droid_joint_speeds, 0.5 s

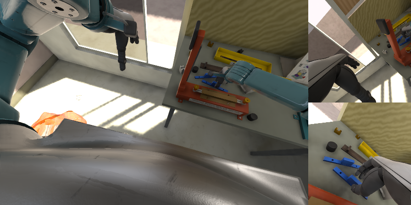R joints 68 41 -87 92 30 -67 82, 564 -237 836, 0 -1 -100, 96 -29 0, 27, tips 15 26 124, 24 67 125, 6 67 125. L joints 81 42 -53 142 63 -115 81, 387 158 1107, 0 0 -100, -100 0 0, 96, tips 15 12 123, 21 -106 124, 4 -106 125. Torso joints 327. Base. Camera 121 14 1360, 42 10 -90, 24 -97 0

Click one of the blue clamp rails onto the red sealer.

[-0.01, -0.01, 0.00, -0.01, -0.01, 0.01, 0.00, 0.87, 0.001, 0.012, 0.000, 0.000, -0.018, 0.000, 0.000, -0.018, 0.000, 0.00, 0.00, 0.00, 0.00, 0.00, 0.00, 0.00, 0.00, 0.000, 0.000, 0.000, 0.000, 0.000, 0.000, 0.000, 0.000, 0.000, 0.000, 0.000, 0.000, 0.000]
